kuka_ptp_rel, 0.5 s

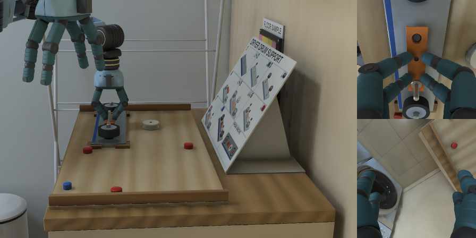R joints 119 -8 -120 31 -47 99 125, 570 -20 305, 0 0 -100, 0 100 0, 112, tips 19 -66 131, 19 66 131, -19 66 131, -19 -66 131. L joints 81 117 -97 124 -95 75 42, 266 489 54, 0 0 -100, 82 58 0, 11, tips 19 14 128, 19 -13 129, -19 -13 129, -19 13 129. Torso joints 736. Base. Camera 1146 -657 473, -47 83 -29, 87 50 1

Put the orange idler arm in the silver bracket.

R: PTP_REL {A1 0.02, A2 0.03, A3 0.00, A4 0.06, A5 0.00, A6 -0.02, A7 0.02}
L: PTP_REL {A1 -1.02, A2 -0.83, A3 -1.63, A4 -0.71, A5 -1.00, A6 -2.43, A7 0.32}
L: GRIP(0.0)
